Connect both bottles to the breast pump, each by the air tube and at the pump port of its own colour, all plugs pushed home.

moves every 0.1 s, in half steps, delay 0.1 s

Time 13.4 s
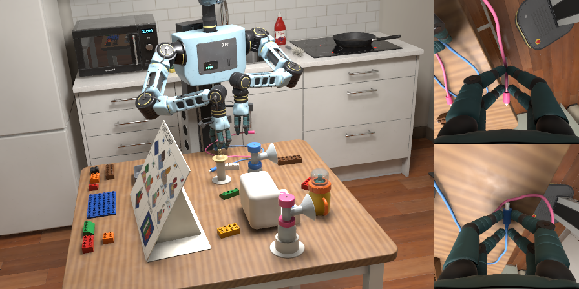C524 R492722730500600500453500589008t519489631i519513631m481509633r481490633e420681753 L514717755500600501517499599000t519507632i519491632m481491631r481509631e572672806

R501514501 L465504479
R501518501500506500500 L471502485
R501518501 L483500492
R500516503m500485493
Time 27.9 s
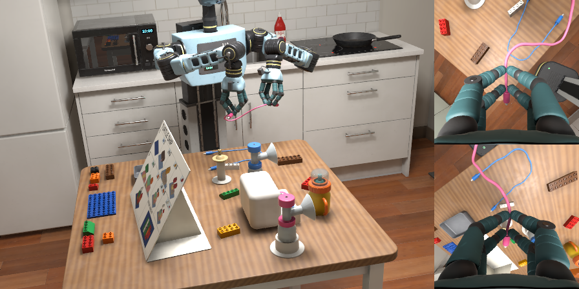C524 R506673701494600501592506461000t518498630i519513630m481509632r481492631e448638742 L545680739485592463423513563000t519507632i519492632m481491631r481509631e592660818

R497498503493636502500 L567454509485460516500
R499498504494628500500e503498500 L567454512483460517500
R500494506497594497500 L567452515483460517500
R500490508498558493500 L566450516483460517500
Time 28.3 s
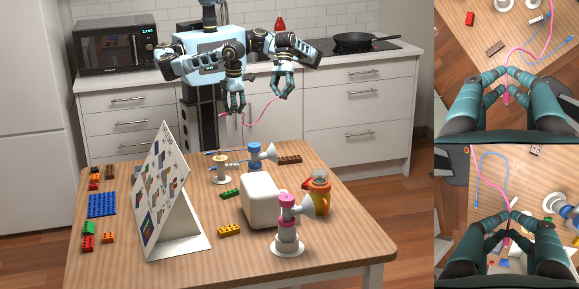C524 R506673701494600502538504408000t518498630i519513630m481509632r481492631e448638742 L556672740487587452410510542000t519507632i519492632m481491631r481509631e598659826

R504482514499536486500 L563450519484460518500
R504476520500528479500t500509496i500486495m500483492r500515493 L559452521484462515500
R506470524501528474500t500505498i500492497m500488495r500510496 L548460519487470512500
R507468525501530472500t500504498i500494497m500490496r500508496 L533470514489478509500
